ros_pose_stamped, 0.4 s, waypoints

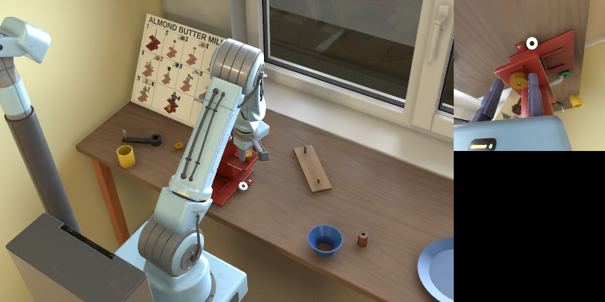R 500 118 124, -2 13 -99, -98 19 4, 45. Camera -475 -620 1295, 56 46 -68, 58 -81 -7
pose: {position: {x: 0.4997, y: 0.1181, z: 0.1240}, orientation: {x: -0.636, y: 0.769, z: 0.054, w: 0.034}}
gripper: {position: 0.0447}

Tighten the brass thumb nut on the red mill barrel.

pose: {position: {x: 0.5044, y: 0.1054, z: 0.1237}, orientation: {x: -0.910, y: 0.410, z: 0.065, w: 0.009}}
